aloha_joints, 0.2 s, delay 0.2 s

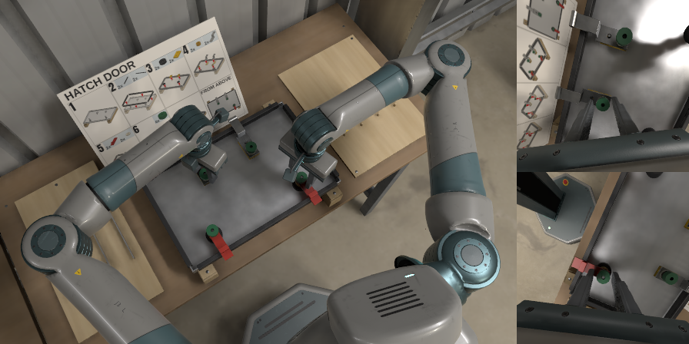R joints 88 41 -83 134 -88 96 166, 433 -160 92, 0 0 -100, 96 30 0, 40. L joints 93 21 -93 101 -88 88 -165, 579 39 76, 1 0 -100, -91 -42 -1, 41. Torso joints 673. Base. Camera 139 155 1169, 31 -20 -93, -53 -85 0
[1.626, 0.371, -1.623, 1.766, -1.538, 1.527, -2.887, 0.32, 1.528, 0.714, -1.440, 2.346, -1.529, 1.668, 2.901, 0.31, 0.673, 0.000, 0.000, 0.000]

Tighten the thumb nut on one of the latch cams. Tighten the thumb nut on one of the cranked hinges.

[1.629, 0.368, -1.626, 1.763, -1.536, 1.529, -2.591, 0.32, 1.524, 0.715, -1.433, 2.344, -1.527, 1.672, 2.595, 0.31, 0.671, 0.000, 0.000, 0.000]
